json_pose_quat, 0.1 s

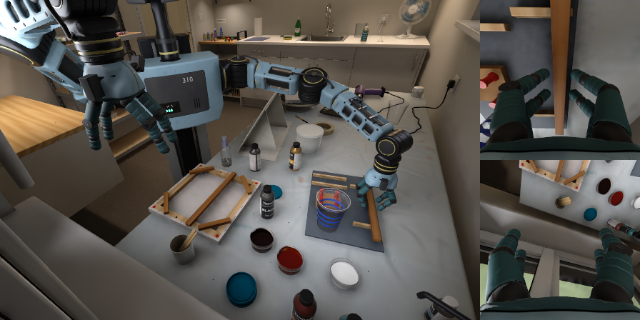R 509 -122 408, 0 0 -100, 50 87 0, 112, tips 19 -66 131, 19 66 131, -19 66 131, -19 -66 131. L 550 505 37, 0 0 -100, 62 78 0, 30, tips 18 23 131, 19 -23 131, -19 -23 131, -19 23 131. Base. Camera 917 -56 602, -78 25 -57, 35 94 -6
{"right": {"position": [0.509, -0.122, 0.408], "rotation": [0.002, 0.259, 0.966, -0.002], "gripper": 0.112, "thumb": [0.019, -0.066, 0.131], "index": [0.019, 0.066, 0.131], "middle": [-0.019, 0.066, 0.131], "ring": [-0.019, -0.066, 0.131]}, "left": {"position": [0.550, 0.505, 0.037], "rotation": [0.000, -0.331, -0.944, 0.002], "gripper": 0.030, "thumb": [0.018, 0.023, 0.131], "index": [0.019, -0.023, 0.131], "middle": [-0.019, -0.023, 0.131], "ring": [-0.019, 0.023, 0.131]}, "base": [0.000, 0.000, 0.000]}

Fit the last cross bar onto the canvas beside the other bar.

{"right": {"position": [0.509, -0.123, 0.408]}, "left": {"position": [0.551, 0.505, 0.032], "index": [0.019, -0.022, 0.131]}}
